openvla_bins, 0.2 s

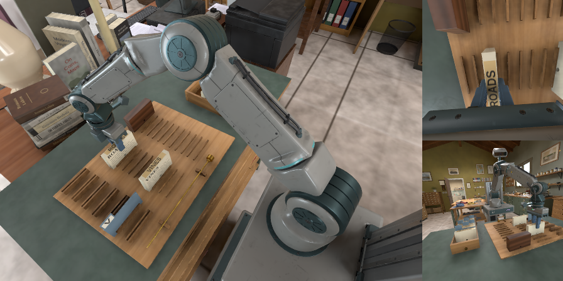R -317 17 769, 2 59 81, 85 41 -32, 19. Base. Camera 697, -2 -59 -81

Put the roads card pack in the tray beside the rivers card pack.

128 128 128 128 128 128 0 128 128 128
